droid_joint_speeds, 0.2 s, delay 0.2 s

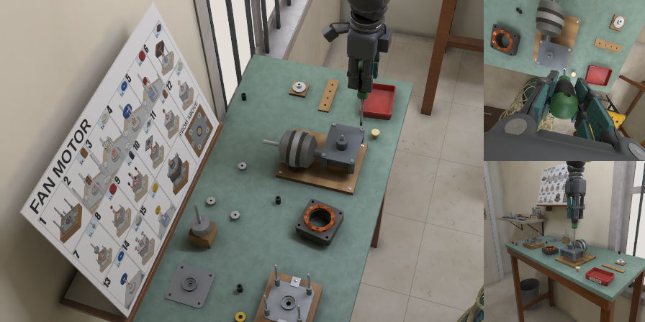R joints 105 50 77 121 -82 -84 -109, 623 -162 259, -1 0 -100, -3 -100 0, 31. Torso joints 719. Camera 446 786 1278, 27 -53 -80, -93 -34 -9

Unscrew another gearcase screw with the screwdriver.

[0.06, -0.04, -0.08, -0.07, 0.01, 0.03, 1.91, 0.82, -0.003]
